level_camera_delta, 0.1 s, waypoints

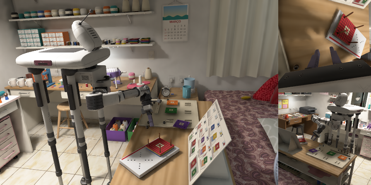R 48 640 1158, 18 85 -50, -11 -49 -87, 34. Base. Camera 723, -2 34 94, 100 5 0

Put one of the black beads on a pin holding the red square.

R501504548522530498500 B500500500
